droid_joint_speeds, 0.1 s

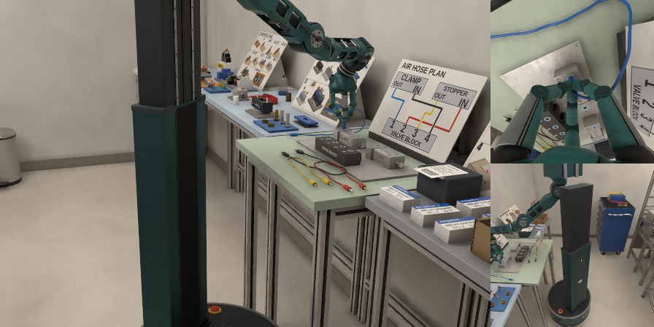R joints -64 49 37 33 -96 71, 269 496 87, 11 1 -99, 99 -12 10, 0, tips 0 -7 152, 7 4 153, -9 5 153. Torso joints 791. Base. Camera 759 -1366 535, -40 86 -31, 91 43 1

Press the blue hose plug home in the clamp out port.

[0.00, -0.02, 0.04, 0.00, -0.02, 0.01, 0.83, 0.000, -0.068, -0.001, 0.066, 0.041, 0.004, -0.061, 0.035, 0.004, 0.000, 0.000, 0.000, 0.00]
